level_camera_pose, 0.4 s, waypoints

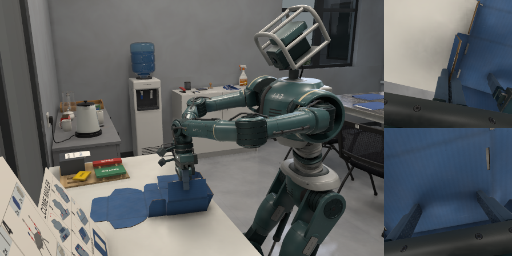R -44 620 1293, 1 100 0, -21 0 98, 100. L -31 518 1128, 4 98 -18, -21 18 96, 2. Base. Camera 635, 0 26 97, 100 2 0
R489655573501600500479500598100 L492629532504598482479518596002 B500500500

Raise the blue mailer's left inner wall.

R489658574501600500478500598100 L493633527506597476480525595000 B499500500
